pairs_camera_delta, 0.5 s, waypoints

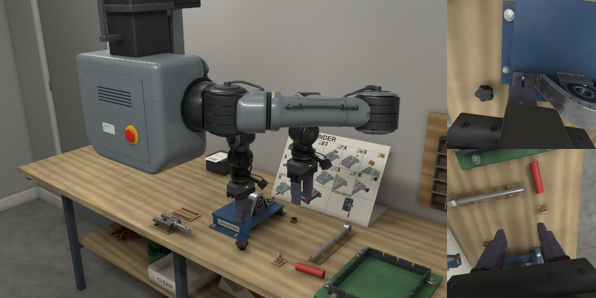R 240 145 1381, 3 94 34, -66 27 -70, 52. L 63 225 1578, 3 94 34, 71 -26 66, 2. Base. Camera 818, -3 -94 -34

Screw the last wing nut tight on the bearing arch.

R: position x=+0 y=+0 z=+0 | L: position x=-1 y=+0 z=+0 rotation rx=+2.2 ry=+63.9 rz=+22.7 grip=-2 | base forward=+0 left=+0 turn_left=+0.0
